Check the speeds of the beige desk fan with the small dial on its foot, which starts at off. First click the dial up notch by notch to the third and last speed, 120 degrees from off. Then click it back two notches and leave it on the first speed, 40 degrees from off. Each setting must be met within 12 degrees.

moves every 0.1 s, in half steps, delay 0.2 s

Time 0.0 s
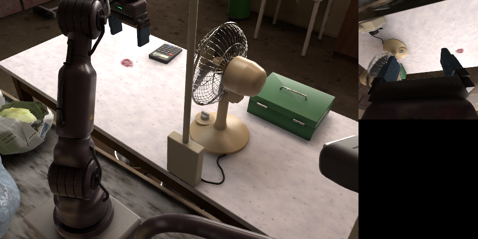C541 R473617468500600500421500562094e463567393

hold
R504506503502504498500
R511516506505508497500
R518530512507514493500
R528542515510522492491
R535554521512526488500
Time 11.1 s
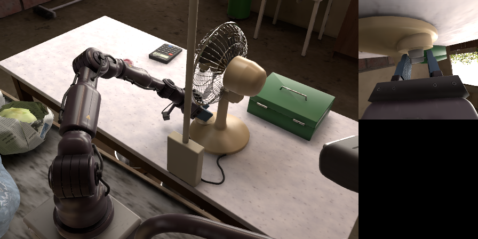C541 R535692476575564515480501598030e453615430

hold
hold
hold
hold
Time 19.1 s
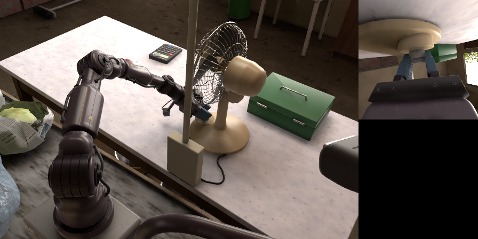C541 R535692476576564507490500600031e454616430

hold
hold
hold
hold
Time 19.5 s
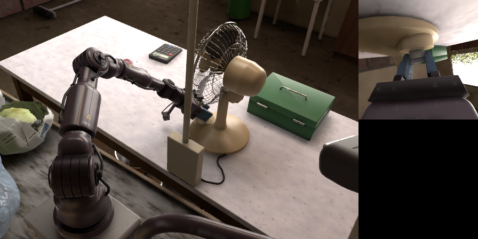C541 R535692476575564514481500598031e453615430

hold
hold
R499500504500498500515
hold
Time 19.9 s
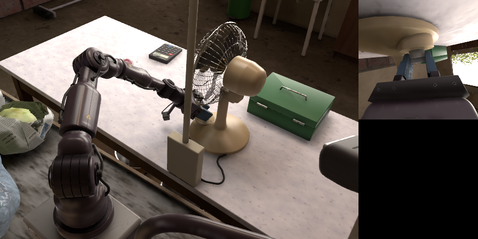C541 R535692476575564514481500598031e453615430

R500500502500500500500
hold
hold
R490494500
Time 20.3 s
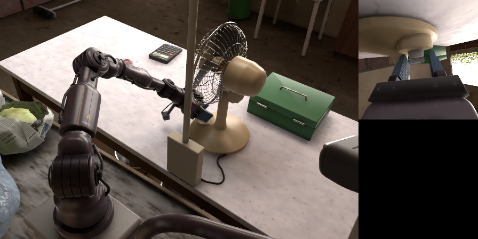C541 R535692477575564515480500598046e453615430

R473484501500500500534
R452472505
R437462508
R431456511
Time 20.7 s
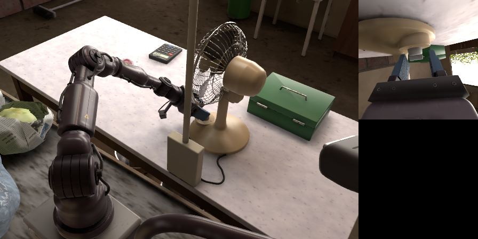C541 R529689477575564515480500598068e449612429

R432456515
R442464515
R455472514e482476486
R470482508e492482490
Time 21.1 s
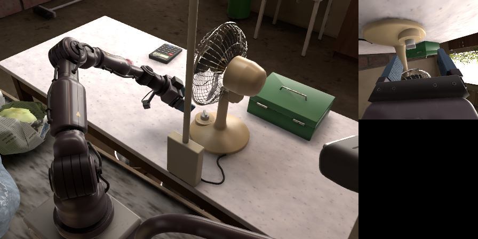C541 R515680480575564515480500598080e440605425

R482488507
R491494502
hold
hold
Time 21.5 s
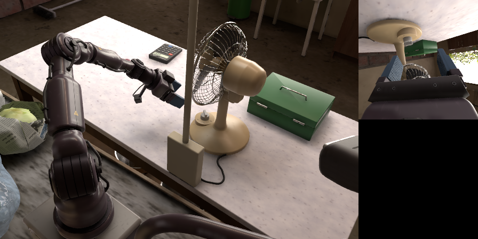C541 R511677481575564515480500598080e439602424

hold
hold
hold
hold
